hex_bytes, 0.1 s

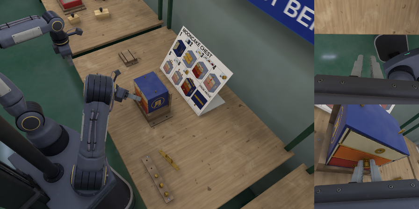R -93 892 659, 86 51 0, 39 -64 -66, 14. L -420 763 786, 0 100 0, 43 0 -90, 16. Base. Camera 1023, 0 82 57, 100 0 0

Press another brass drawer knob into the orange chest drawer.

8077FF8058007F97F7BBC800800800800800800DA6800800800
